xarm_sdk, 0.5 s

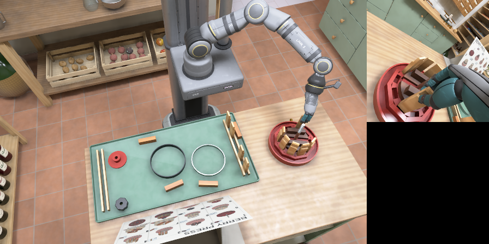R 453 337 128, 4 -2 -100, 80 -60 4, 3, tips 12 34 104, 17 50 106, 3 49 105. Base. Camera 942 -228 1128, -51 8 -85, 24 97 -5
arm.set_servo_cartesian([452.5, 337.1, 128.1, 177.8, -0.5, 53.3])
arm.set_gripper_position(31)
arm.move_thumb(11.7, 34.0, 104.4)
arm.move_index(17.1, 50.0, 105.8)
arm.move_middle(2.8, 49.0, 105.1)
base.move(0.0, 0.0, 0.0)

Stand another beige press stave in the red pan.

arm.set_servo_cartesian([451.5, 336.6, 117.4, 178.2, 0.0, 53.3])
arm.set_gripper_position(0)
arm.move_thumb(11.8, 40.6, 102.5)
arm.move_index(16.9, 43.8, 103.8)
arm.move_middle(3.3, 43.8, 103.0)
base.move(-0.1, -0.3, 0.0)
